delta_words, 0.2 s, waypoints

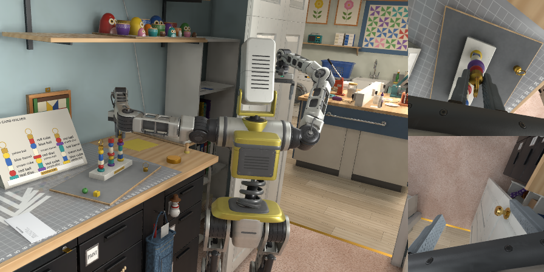R 408 325 1891, 0 100 0, -100 0 1, 110. L -375 551 1758, 0 100 -1, 97 0 -24, 22. Base. Camera 719, 2 29 96, 100 -7 0

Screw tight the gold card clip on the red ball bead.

R right 1 down 1 L away 1 cw 44 close 5 B500500500
